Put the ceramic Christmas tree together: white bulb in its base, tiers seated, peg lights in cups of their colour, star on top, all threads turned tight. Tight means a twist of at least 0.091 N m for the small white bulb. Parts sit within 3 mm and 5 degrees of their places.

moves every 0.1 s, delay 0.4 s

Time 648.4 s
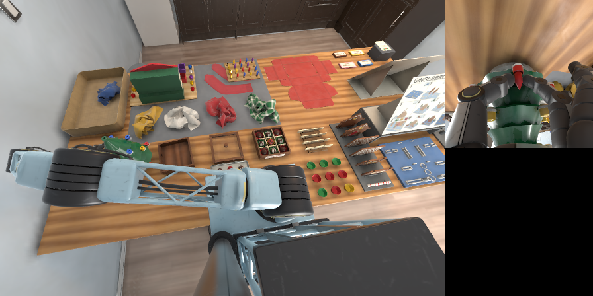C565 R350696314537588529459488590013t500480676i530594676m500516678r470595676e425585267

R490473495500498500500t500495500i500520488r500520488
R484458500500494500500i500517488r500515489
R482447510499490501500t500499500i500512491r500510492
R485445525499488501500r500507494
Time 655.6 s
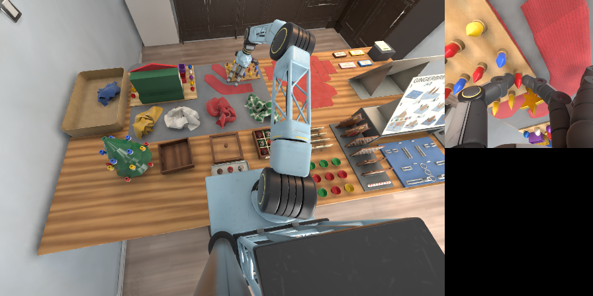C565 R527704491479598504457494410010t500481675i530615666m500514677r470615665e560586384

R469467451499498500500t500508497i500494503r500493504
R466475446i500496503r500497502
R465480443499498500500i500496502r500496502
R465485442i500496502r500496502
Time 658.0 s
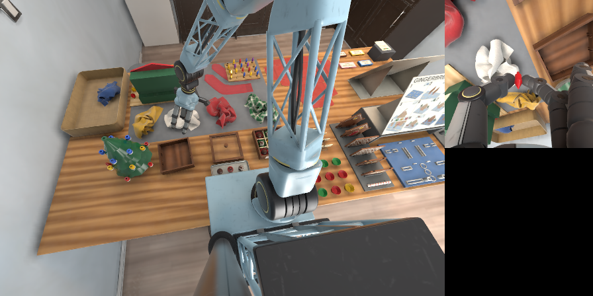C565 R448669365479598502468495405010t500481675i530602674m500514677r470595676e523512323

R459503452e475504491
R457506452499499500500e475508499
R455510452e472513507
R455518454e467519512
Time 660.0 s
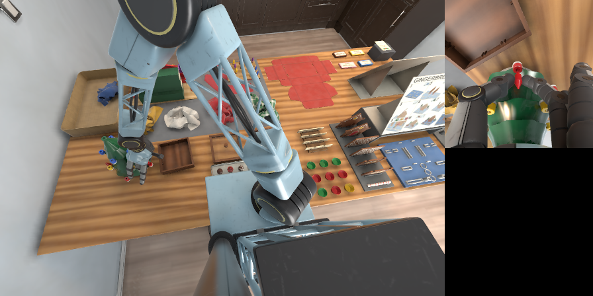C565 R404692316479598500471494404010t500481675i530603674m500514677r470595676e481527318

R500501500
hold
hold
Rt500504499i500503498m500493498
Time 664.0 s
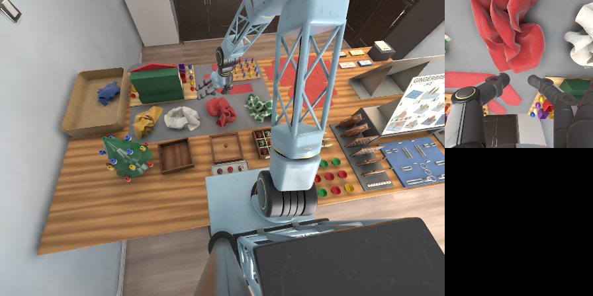C565 R497681428486597521403490480032t500471676i530625657m500527678r470625657e539527347

R535505557501516501500
R535506557502515500500
R534507556502514500500
R534508556502514500500
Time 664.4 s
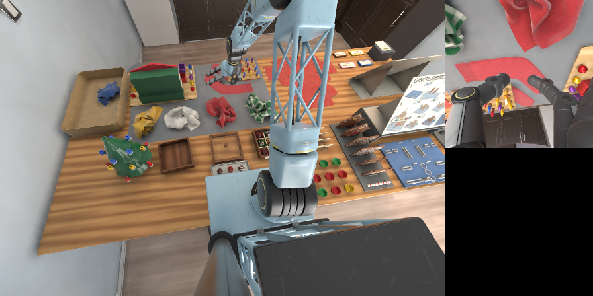C565 R513683454491596525401489506032t500471676i530625657m500527678r470625657e541536357

R537509556502513500500
R537510555502510500500
R537511553501507500500
R535513548501504500500
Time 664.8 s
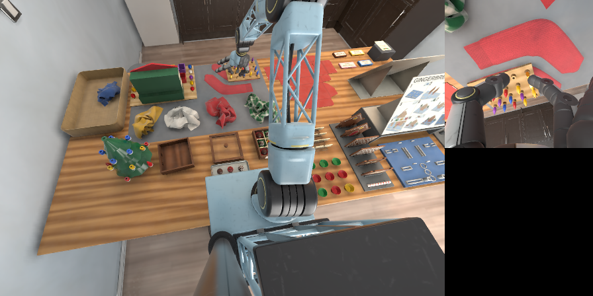C565 R526685474495596527404488524032t500471676i530625657m500527678r470625657e543549368

R530516541
R522516528
R514515517
R506509507
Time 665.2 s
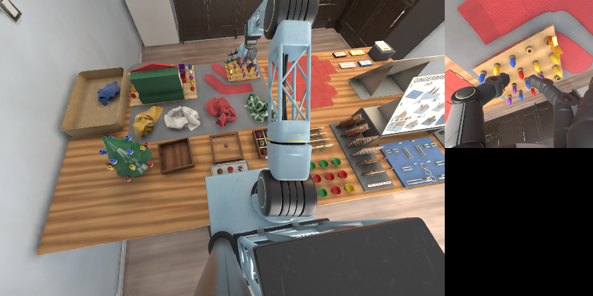C565 R540689496499596527408488537032t500471676i530625657m500527678r470625657e547568378

hold
R499500500
hold
hold
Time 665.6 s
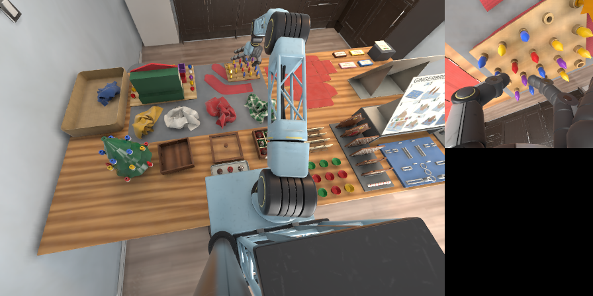C565 R549696507499596528408488537032t500471676i530625657m500527678r470625657e551580383

hold
R501510499t500501500m500498500
R502521499t500504500m500495500
R501526499t500508500m500491500
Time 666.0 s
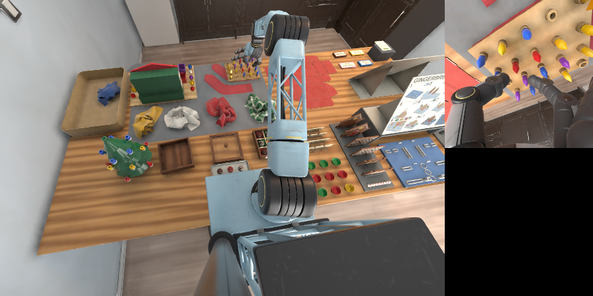C565 R549696507499596528408488537032t500471676i530625657m500527678r470625657e551579383

R500519501t500511500m500489500
R500510500t500510500m500494500
R500505500t500505500m500494500
Rt500499500m500498499
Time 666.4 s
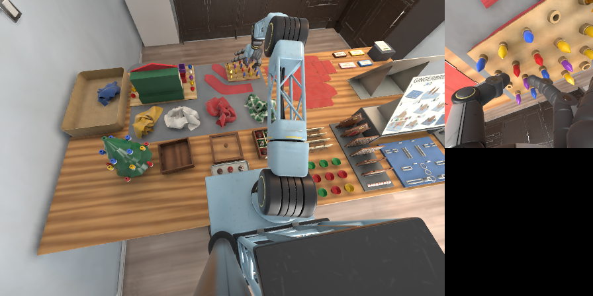C565 R549703507499596528408488537025t500474676i530625657m500523678r470625657e551583384

Rt500502499i500498502m500492497r500499501
Rt500506497i500494505m500487494r500495504
Rt500509496i500493506m500485494r500491508
Ri500492506m500487495
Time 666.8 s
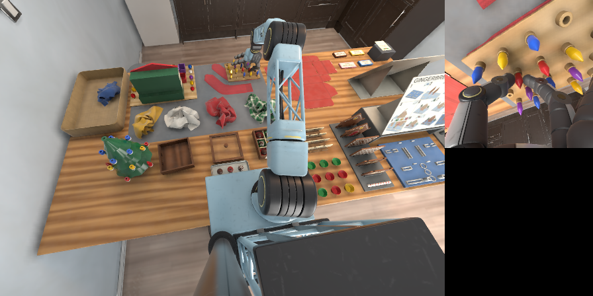C565 R549706507499596528408488537012t500482676i530625657m500517679r470625657e551585385

R500493500t500509497i500492506m500487495r500492506
R500480500i500492506r500492506
R495465496500501500500i500492505r500492506
R486456488500502500500i500492505r500492505
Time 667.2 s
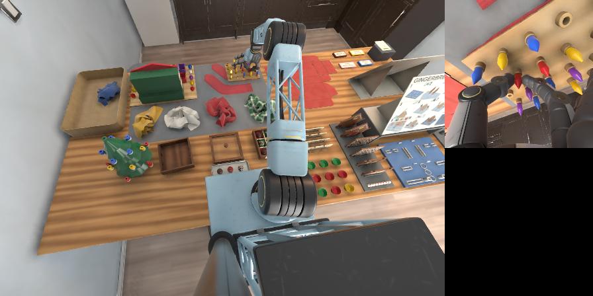C565 R549706507499596528408488537010t500481675i530619662m500514677r470619662e551585385

R474454479500505500500i500492505r500496503
R464455471500509500500i500492505e466448477
R457459467499512500500i500492505r500498501
R453463465499513500500i500494503r500501500
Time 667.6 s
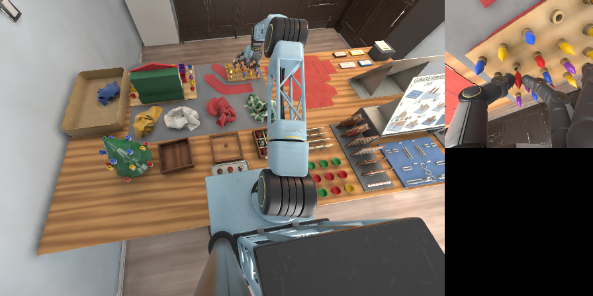C565 R547694505499596529408488538009t500482675i530608669m500514677r470609670e549576382

R452467464499514500500
R450469464499515500500
R447472463499516499500i500497501
R447474463499516499500
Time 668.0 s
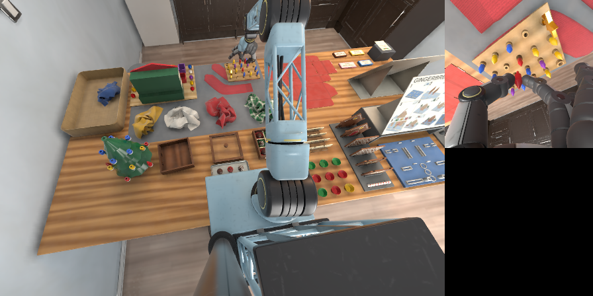C565 R534679494502596529414487549009t500482675i530601674m500514677r470605672e535555371

R447477463499516500500
R447478463499517500500
R445481462499517500500
R444483462499517499500
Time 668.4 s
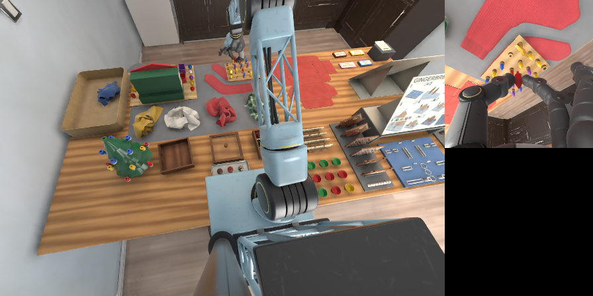C565 R511666478509596528428487568009t500482675i530596676m500514677r470607671e517542359

R445484462499517500500
R445487462499518500500
R445489461499518500500
R444490461499518499500
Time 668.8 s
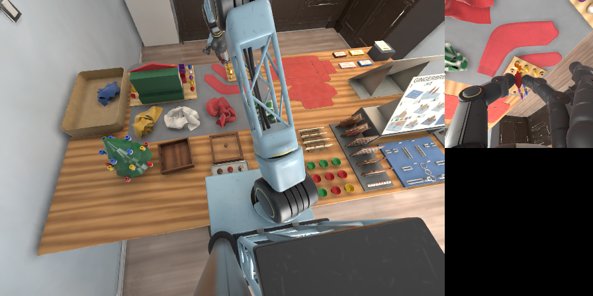C565 R492658464514596525444487582009t500482675i530596676m500514677r470607671e501536346

R445492461499518500500e464505475
R445494460499518500500e465507477
R445497460499518500500
R445498460499518500500
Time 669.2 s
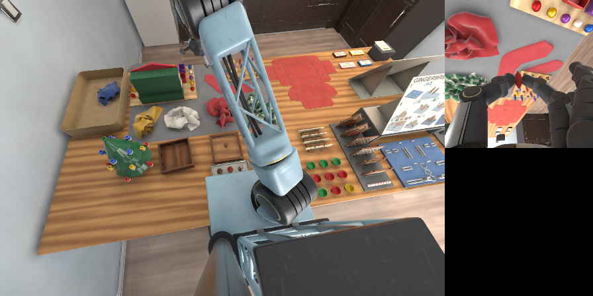C565 R468652447521596520469487594009t500482675i530596676m500514677r470607671e487534335

R447500460499518500500
R446502459499518500500
R447505458499518500500
R447506458499518500500
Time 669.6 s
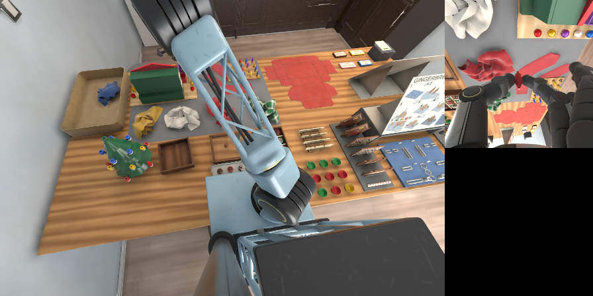C565 R446651430525596514494487599009t500482675i530596676m500514677r470607671e474537325

R448507458500518500500
R449510457500517500500
R450513457499517500500
R450514456499516501500
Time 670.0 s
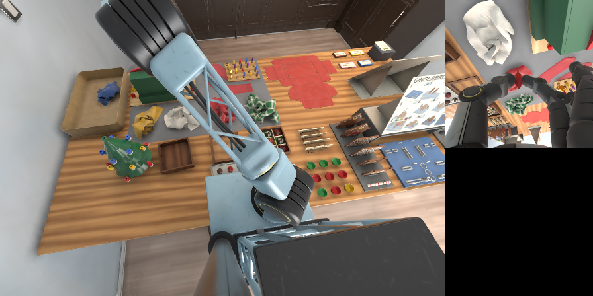C565 R427652415527596508516488598009t500482675i530596676m500514677r470607671e463543318

R451516456499516501500e475522485
R453517456499516500500
R454521456499516500500
R455523456500515500500
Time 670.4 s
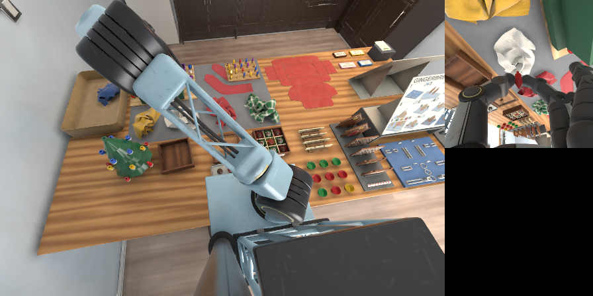C565 R403657396529596500542487590009t500482675i530596676m500514677r470607671e453550312

R457524454500514501500
R458526454500513501500
R460529455499513501500
R462532455499513500500
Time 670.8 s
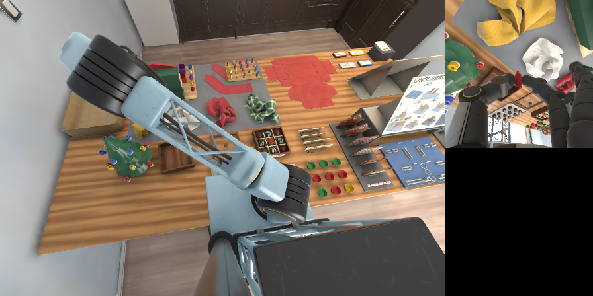C565 R387664380528596494559487580009t500482675i530596676m500514677r470607671e443560306

R466533457499510501500
R472533463500506501500
R481529473
R489524484
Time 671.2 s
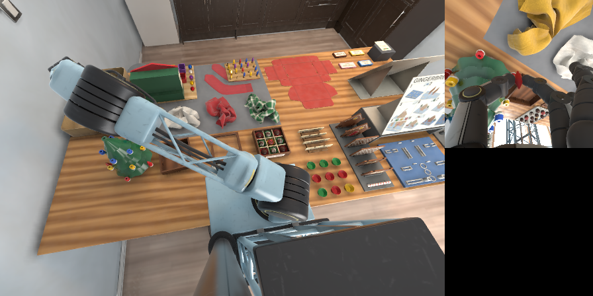C565 R370675361527596489573487567009t500482675i530596676m500514677r470607671e436571300

R495516493
hold
hold
hold
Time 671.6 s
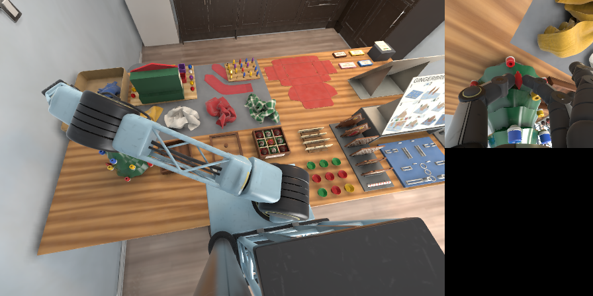C565 R359688347526596487578487561009t500482675i530596676m500514677r470607671e431579296

hold
R501503500
R501507500
R501509500
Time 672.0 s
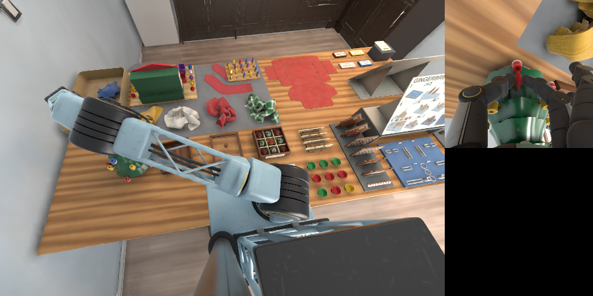C565 R359690346525596487578488561009t500482675i530596676m500514677r470607671e430580296

R500509500
R500509500
R500508500
R501505500
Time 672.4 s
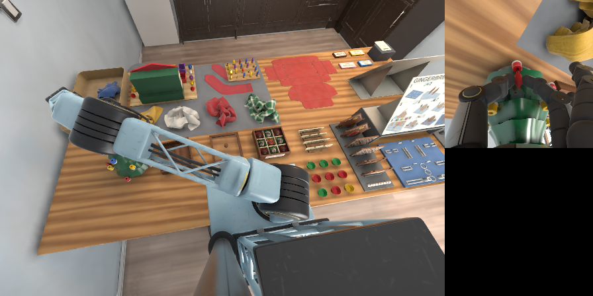C565 R359692346525596487578488561009t500482675i530596676m500514677r470607671e430581296

hold
hold
hold
hold
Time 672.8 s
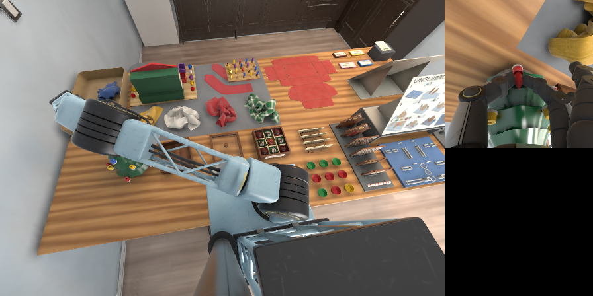C565 R359696346525596487578488561009t500482675i530596676m500514677r470607671e430583297

R500499500500499500500t500505498m500494498r500501500
R500500500500498500500t500499500m500499500
R500500500m500501500
Rt500499500r500500501
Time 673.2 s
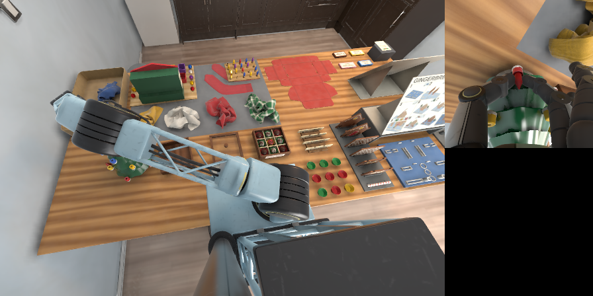C565 R359696346525596487578488561009t500482675i530596676m500514677r470607671e430583296

Rt500499500m500501500r500498502
Rt500499500r500499501
R500499500t500495500i500502499m500505500r500502499
R500496501t500491500i500515492m500510499r500509494
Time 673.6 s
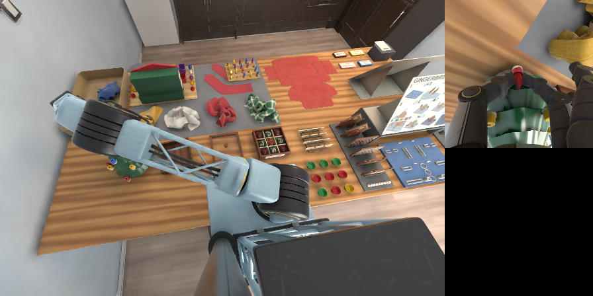C565 R359696346525596488577488563013t500480675i530596676m500516678r470608671e430583296

R498486503i500517491m500509500r500511492
R499474507t500495500i500516490r500508494e502493501
R507462517i500515489r500507494
R518457528i500513490r500509493
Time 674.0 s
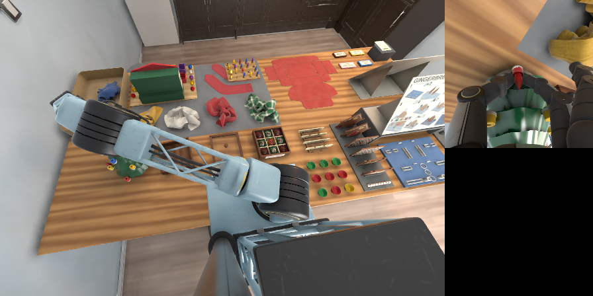C565 R359696346525596488577488563017t500478676i530596676m500519678r470606671e430583296

R529456537499499500500i500510492r500509492
R537461541499497499500
R540467541499493499500i500501499
R542472543499490498500i500503497
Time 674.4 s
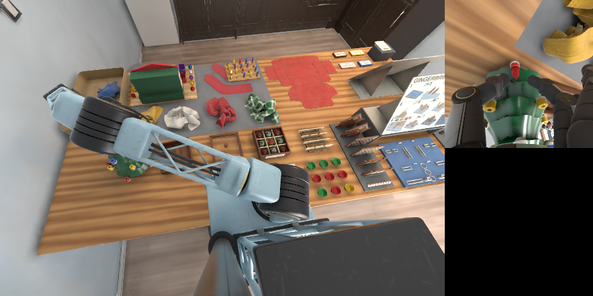C565 R360684351525596488577488563031t500472676i530617663m500526678r470616664e433576298

R544475543499489498500
R546478544499488498500
R547482544499487498500i500504496
R547484544499487497500e514489516
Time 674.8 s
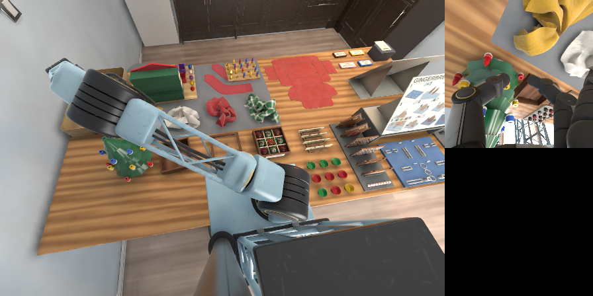C565 R376668369527596489571488569031t500472676i530622660m500526678r470624657e440565305

R547488545499486497500
R547489544499486497500i500503497
R548491544499485497500
R548493545499485497500
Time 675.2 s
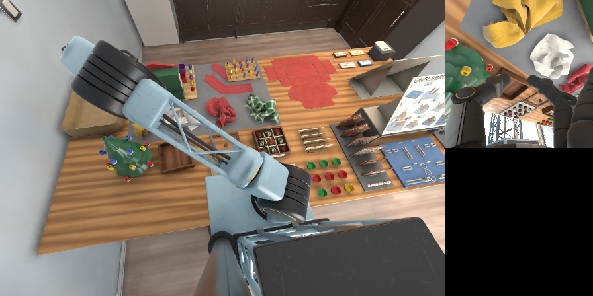C565 R395660387531595492558488581031t500472676i530622659m500526678r470624657e447558312

R548496544499485497500
R548498545500485497500
R549500544500484497500
R548501544500484497500
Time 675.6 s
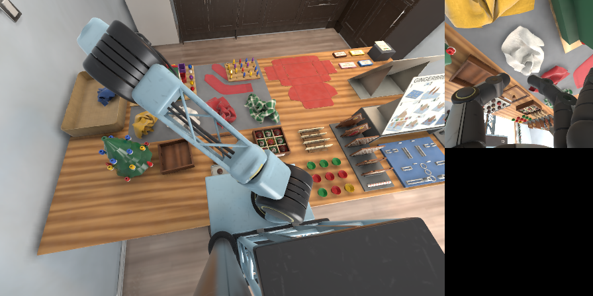C565 R415656406536593497539488591031t500472676i530621660m500526678r470624657e454554320

R548502545500484496500i500503497
R548504545501483496500
R548507544501483497500
R548507544501483497500i500503497e514500516
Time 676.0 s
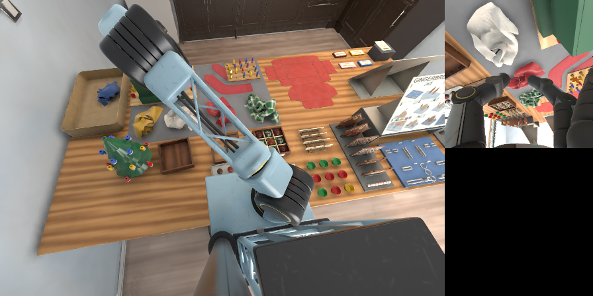C565 R432656422539592503521489597031t500472676i530621660m500526678r470624657e461552328

R548508545501484497500
R547510545502483497500
R547512545502483497500i500503497
R547512545502483497500
